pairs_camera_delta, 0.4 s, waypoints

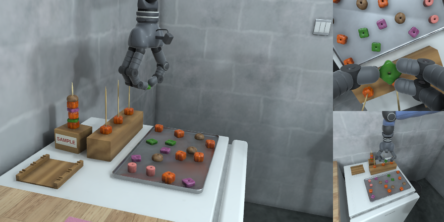R -59 -70 940, -5 95 31, -68 20 -70, 20, tips 0 -24 159, 15 19 160, -15 19 160. Base. Camera 419, 6 -95 -31

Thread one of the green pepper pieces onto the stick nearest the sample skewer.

position x=-86 y=-17 z=-32 rotation rx=+0.1 ry=-7.6 rz=-2.0 grip=-15 thumb thumb_x=+0 thumb_y=+5 thumb_z=-2 index index_x=+0 index_y=-5 index_z=-2 middle middle_x=+0 middle_y=-5 middle_z=-2 | base forward=+0 left=+0 turn_left=+0.0
